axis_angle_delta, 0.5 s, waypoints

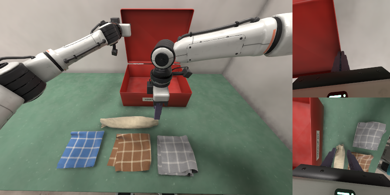R 428 -46 903, 0 0 -100, -100 2 0, 48. L 843 135 1143, 100 -2 -10, 2 100 0, 3. Base. Head 0 46. Camera 151 1 1279, 70 0 -72, 0 -100 0

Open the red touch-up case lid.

right position: 0.0 -0.1 0.0
left position: 0.5 -0.2 0.1; rotation: -0.02 -0.46 -0.89 0.5; gripper: 0.4
base: 0.0 0.0 0.0
head: 0.1 0.1
